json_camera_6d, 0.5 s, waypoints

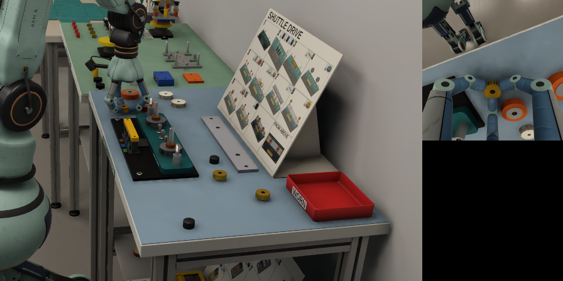R -228 -78 1702, -9 91 40, 55 -29 78, 24, tips 0 -20 131, 17 10 131, -17 9 131. Base. Camera 639, 8 -91 -40
{"arm": {"position": [-0.228, -0.078, 1.702], "rotation": [-0.829, -0.288, 0.479, 0.552, -0.286, 0.783], "gripper": 0.024, "thumb": [0.000, -0.020, 0.131], "index": [0.017, 0.010, 0.131], "middle": [-0.017, 0.009, 0.131]}, "base": [0.000, 0.000, 0.000]}

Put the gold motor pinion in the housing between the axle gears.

{"arm": {"position": [-0.205, -0.140, 1.646], "rotation": [-0.875, -0.262, 0.407, 0.476, -0.311, 0.823], "gripper": 0.009, "thumb": [0.000, -0.014, 0.128], "index": [0.008, 0.004, 0.126], "middle": [-0.008, 0.005, 0.126]}, "base": [0.000, 0.000, 0.000]}
